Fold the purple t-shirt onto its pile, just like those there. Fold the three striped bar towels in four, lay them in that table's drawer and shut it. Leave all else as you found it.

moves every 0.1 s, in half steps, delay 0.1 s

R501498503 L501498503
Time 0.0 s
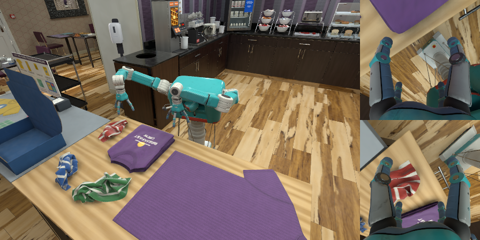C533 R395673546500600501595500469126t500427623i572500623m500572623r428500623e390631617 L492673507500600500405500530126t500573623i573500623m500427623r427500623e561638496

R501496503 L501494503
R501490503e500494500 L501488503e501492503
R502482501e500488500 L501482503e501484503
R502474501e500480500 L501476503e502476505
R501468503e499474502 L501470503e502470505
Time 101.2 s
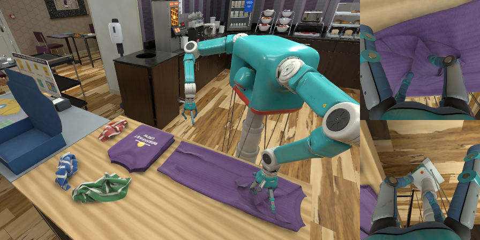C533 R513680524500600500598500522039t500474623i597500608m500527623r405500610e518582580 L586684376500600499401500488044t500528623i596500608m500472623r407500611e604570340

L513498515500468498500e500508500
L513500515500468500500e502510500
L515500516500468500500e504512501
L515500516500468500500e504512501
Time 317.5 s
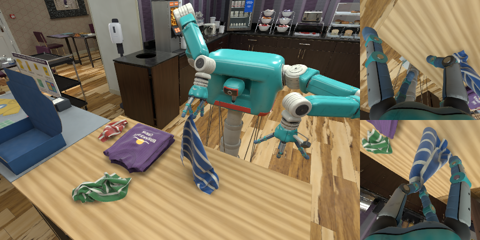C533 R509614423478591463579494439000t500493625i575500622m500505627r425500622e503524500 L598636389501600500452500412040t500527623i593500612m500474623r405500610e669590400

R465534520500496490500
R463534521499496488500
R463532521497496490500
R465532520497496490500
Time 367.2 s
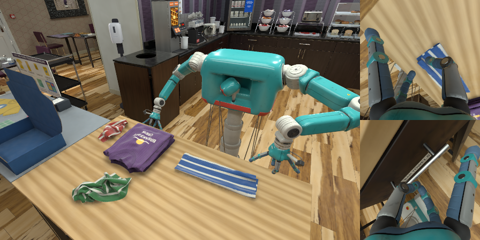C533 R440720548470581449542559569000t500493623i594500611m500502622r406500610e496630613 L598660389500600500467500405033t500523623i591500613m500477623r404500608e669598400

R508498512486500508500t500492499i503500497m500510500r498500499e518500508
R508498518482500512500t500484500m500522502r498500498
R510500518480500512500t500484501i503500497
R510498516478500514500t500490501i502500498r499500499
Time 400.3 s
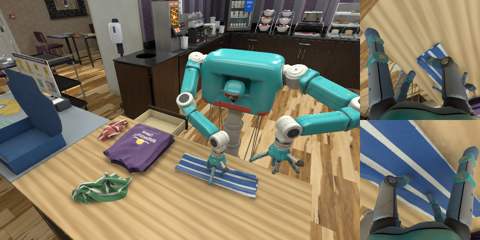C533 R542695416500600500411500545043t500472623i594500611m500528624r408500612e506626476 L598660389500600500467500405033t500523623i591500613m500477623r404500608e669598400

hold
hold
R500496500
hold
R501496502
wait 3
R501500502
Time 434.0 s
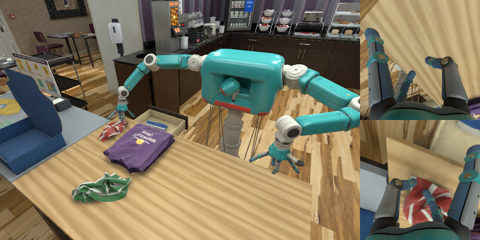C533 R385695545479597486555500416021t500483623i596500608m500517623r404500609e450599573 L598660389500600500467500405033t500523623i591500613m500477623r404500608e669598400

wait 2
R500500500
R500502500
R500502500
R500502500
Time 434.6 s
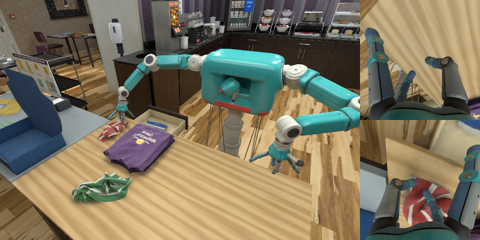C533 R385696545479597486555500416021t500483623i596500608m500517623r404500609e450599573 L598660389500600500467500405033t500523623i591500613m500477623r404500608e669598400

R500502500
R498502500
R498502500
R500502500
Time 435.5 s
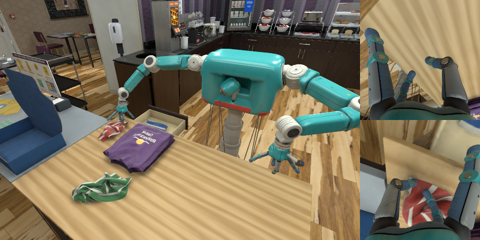C533 R385697545479597486555500416020t500483623i596500608m500517623r404500609e450601572 L598660389500600500467500405033t500523623i591500613m500477623r404500608e669598400

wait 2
Rt500513498m500491498
hold
Rt500514497m500491498
Rt500508497m500491497
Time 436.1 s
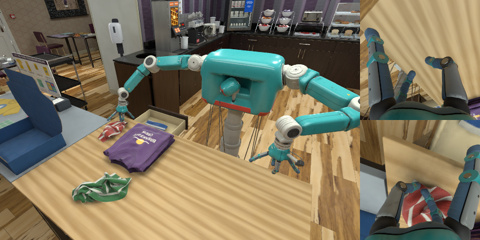C533 R385698545479597486555500416002t500495621i596500608m500510622r404500609e450601572 L598660389500600500467500405033t500523623i591500613m500477623r404500608e669598400

Rm500490496
R500500502
Rm500490495
Rm500490495
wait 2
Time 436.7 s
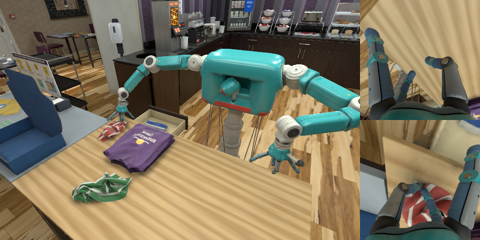C533 R385697545479597486555500416001t500495622i596500608m500509622r404500609e450601572 L598660389500600500467500405033t500523623i591500613m500477623r404500608e669598400

R500480498
R500456496
R498432492
R500420488
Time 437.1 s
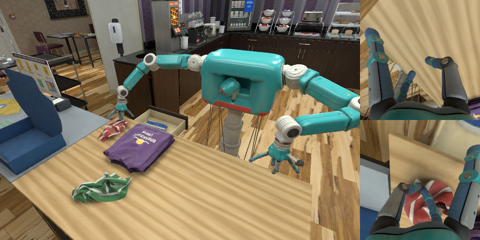C533 R384692544479597486555500416001t500495622i596500608m500509622r404500609e450598573 L598660389500600500467500405033t500523623i591500613m500477623r404500608e669598400

R500416486500496502500
R498414486502492504500
R498414484504490506500
R500416482506488506500
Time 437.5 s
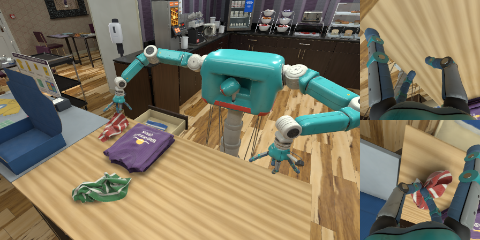C533 R384672541476596487559503419001t500495622i596500608m500509622r404500609e451583576 L598660389500600500467500405033t500523623i591500613m500477623r404500608e669598400

R500416480506486508500
R498416480506486508500
R500418480506486506500
R500418480506486506500
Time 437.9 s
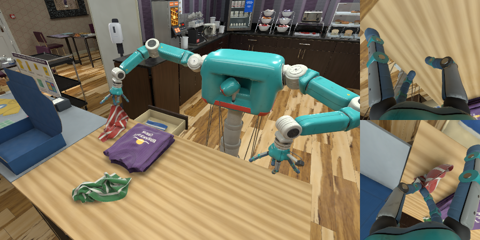C533 R384654536473596489566511426001t500495622i596500608m500509622r404500609e454574578 L598660389500600500467500405033t500523623i591500613m500477623r404500608e669598400

R500416480504488508500
R500416480504488508500
R500418480506486506500
R500418480506486506500
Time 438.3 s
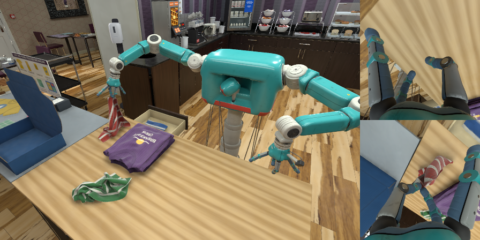C533 R383636531468594490573517434001t500495622i596500608m500509622r404500609e456569579 L598660389500600500467500405033t500523623i591500613m500477623r404500608e669598400

R500418482506486510500
R502416482504486514500
R502414484504484514500
R502416484504484514500
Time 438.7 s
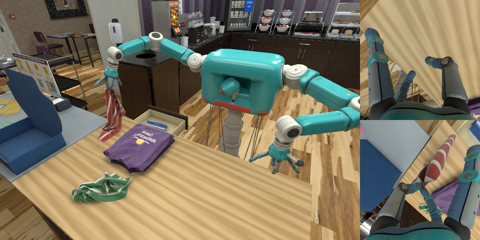C533 R383618527461592490578526443001t500495622i596500608m500509622r404500609e458565580 L598660389500600500467500405033t500523623i591500613m500477623r404500608e669598400

R502416484504486514500
R504416484504486514500
R504416484504484514500
R504418482502484514500
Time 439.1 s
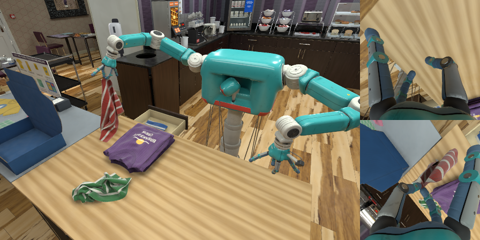C533 R383600523453587488580536453001t500495622i596500608m500509622r404500609e459563581 L598660389500600500467500405033t500523623i591500613m500477623r404500608e669598400

R504420480502486514500
R504422480504486514500
R506424476504484514500
R508424472502484514500
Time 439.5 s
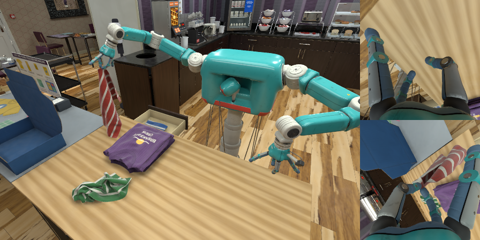C533 R384584518446582484581546463001t500495622i596500608m500509622r404500609e457564578 L598660389500600500467500405033t500523623i591500613m500477623r404500608e669598400

R510426470502484514500
R514428466502484514500
R518430460502486514500
R520432458502486514500e482502458
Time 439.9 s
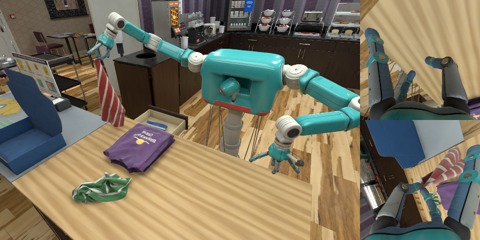C533 R386568510440577478579555474001t500495622i596500608m500509622r404500609e453567571 L598660389500600500467500405033t500523623i591500613m500477623r404500608e669598400

R520436458500486514500e488496464
R520444462500486512500
R516458470502490508500
R510470478500494506500
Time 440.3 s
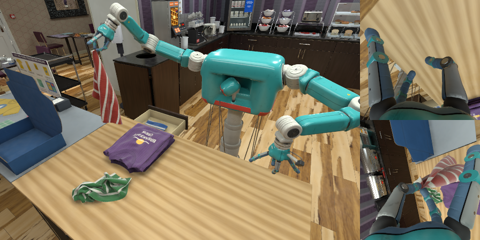C533 R390556502436572473577562482001t500495622i596500608m500509622r404500609e450566563 L598660389500600500467500405033t500523623i591500613m500477623r404500608e669598400

R506482488500496504500
hold
hold
hold
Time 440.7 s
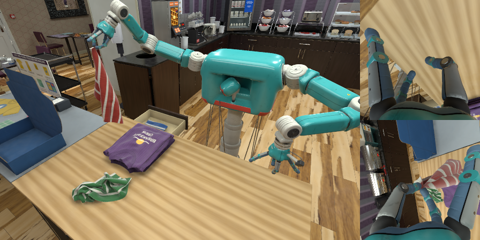C533 R391554500435571472576563483001t500495622i596500608m500509622r404500609e450566561 L598660389500600500467500405033t500523623i591500613m500477623r404500608e669598400

hold
hold
hold
hold
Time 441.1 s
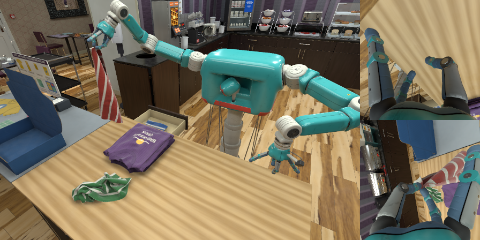C533 R391554500435571472576563483001t500495622i596500608m500509622r404500609e450566561 L598660389500600500467500405033t500523623i591500613m500477623r404500608e669598400

hold
hold
hold
hold
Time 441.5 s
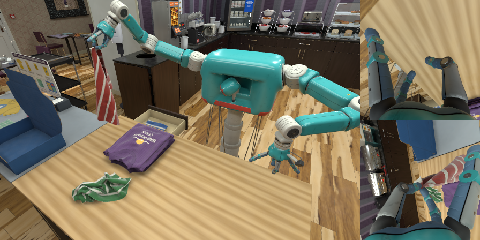C533 R391554500435571472576563483001t500495622i596500608m500509622r404500609e450566561 L598660389500600500467500405033t500523623i591500613m500477623r404500608e669598400

hold
hold
hold
hold
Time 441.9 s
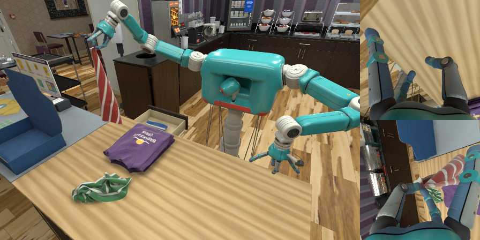C533 R391554500435571472576563483001t500495622i596500608m500509622r404500609e450566561 L598660389500600500467500405033t500523623i591500613m500477623r404500608e669598400

hold
hold
hold
hold
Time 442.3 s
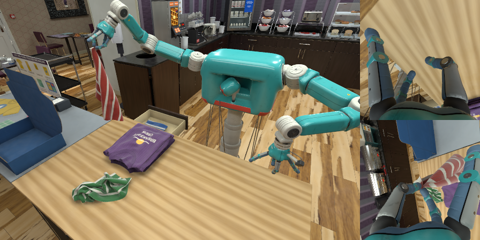C533 R391554500435571472576563483001t500495622i596500608m500509622r404500609e450566561 L598660389500600500467500405033t500523623i591500613m500477623r404500608e669598400

hold
hold
hold
hold
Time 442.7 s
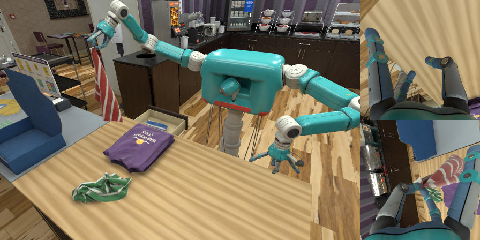C533 R391554500435571472576563483001t500495622i596500608m500509622r404500609e450566561 L598660389500600500467500405033t500523623i591500613m500477623r404500608e669598400

hold
hold
hold
hold
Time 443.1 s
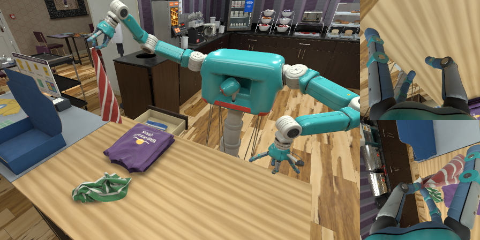C533 R391554500435571472576563483001t500495622i596500608m500509622r404500609e450566561 L598660389500600500467500405033t500523623i591500613m500477623r404500608e669598400

hold
hold
hold
hold
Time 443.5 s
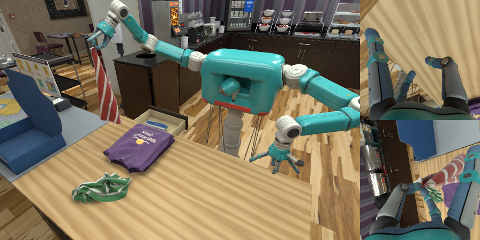C533 R391554500435571472576563483001t500495622i596500608m500509622r404500609e450566561 L598660389500600500467500405033t500523623i591500613m500477623r404500608e669598400

hold
hold
hold
hold
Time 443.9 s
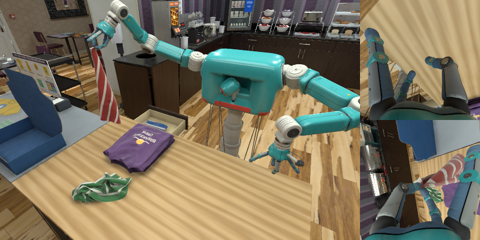C533 R391554500435571472576563483001t500495622i596500608m500509622r404500609e450566561 L598660389500600500467500405033t500523623i591500613m500477623r404500608e669598400

hold
hold
hold
hold
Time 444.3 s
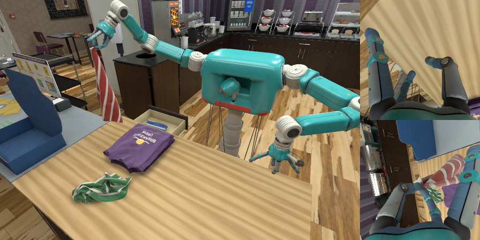C533 R391554500435571472576563483001t500495622i596500608m500509622r404500609e450566561 L598660389500600500467500405033t500523623i591500613m500477623r404500608e669598400

hold
R510496486498498500500
R520494468498494498500
R528492452498492498500
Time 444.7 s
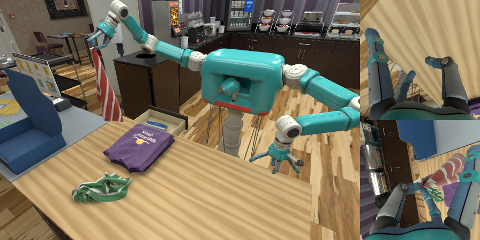C533 R393554497436571470577562484001t500495622i596500608m500509622r404500609e450566559 L598660389500600500467500405033t500523623i591500613m500477623r404500608e669598400

R532492444498490498500
R536492442498488498500
R538492442496488498500
R538492442496490498500
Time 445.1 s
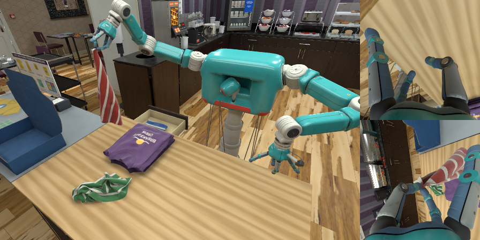C533 R400553483440571464579561489001t500495622i596500608m500509622r404500609e448566551 L598660389500600500467500405033t500523623i591500613m500477623r404500608e669598400

R540492444496490498500
R542494444496488498500
R542494446496488498500
R544494450498488498500
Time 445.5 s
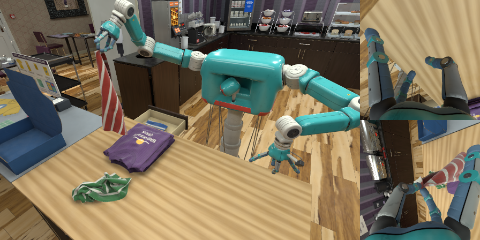C533 R409552471444571457580560494001t500495622i596500608m500509622r404500609e448566543 L598660389500600500467500405033t500523623i591500613m500477623r404500608e669598400

R546494452498490498500
R548494454496490498500
R548496456496488498500
R550496460496488498500
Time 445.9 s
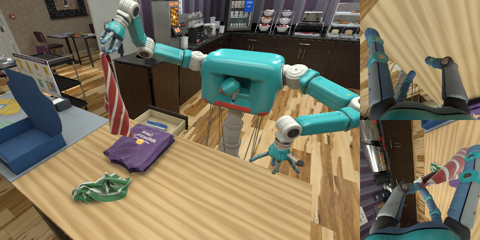C533 R419552460449571451581558500001t500495622i596500608m500509622r404500609e448566536 L598660389500600500467500405033t500523623i591500613m500477623r404500608e669598400

R552496464498490498500
R556496464498490498500
R556498464500488498500
R556498464500488500500
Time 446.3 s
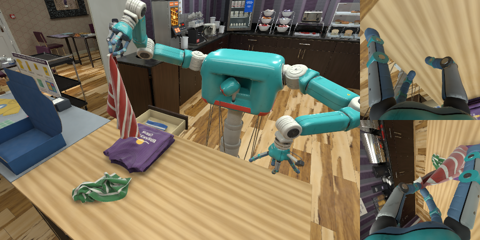C533 R431552451454571447582557506001t500495622i596500608m500509622r404500609e449566530 L598660389500600500467500405033t500523623i591500613m500477623r404500608e669598400

R558498464498488500500
R558498466498488498500
R558496466500488498500e510490474
R558496464500488500500e512484478
